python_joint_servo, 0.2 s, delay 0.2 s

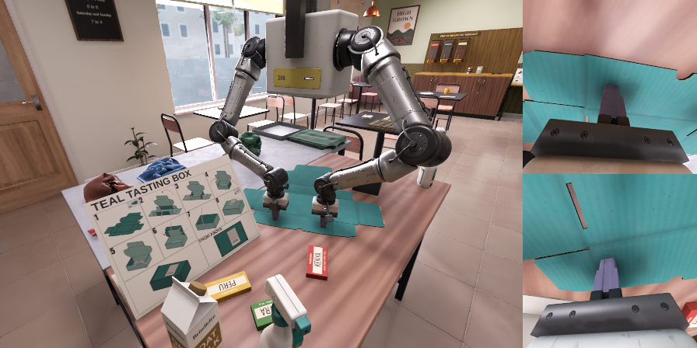R joints 33 10 -98 84 33 -72 66, 269 39 15, 0 1 -100, -37 93 1, 0. L joints 40 43 -117 108 23 -57 -60, 194 216 15, 0 1 -100, 38 -93 -1, 0. Torso joints 645. Base. Camera 940 521 613, -69 -57 -44, -63 78 -3
right.servo_j([0.579, 0.169, -1.709, 1.470, 0.579, -1.263, 1.157])
right.gripper.move(0.000)
left.servo_j([0.693, 0.747, -2.048, 1.883, 0.404, -0.995, -1.051])
left.gripper.move(0.000)
torso.move(0.645)
base.move(0.000, 0.000, 0.000)

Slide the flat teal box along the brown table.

right.servo_j([0.526, 0.346, -1.677, 1.617, 0.509, -1.256, 1.281])
left.servo_j([0.722, 0.589, -2.059, 1.826, 0.465, -1.050, -1.146])
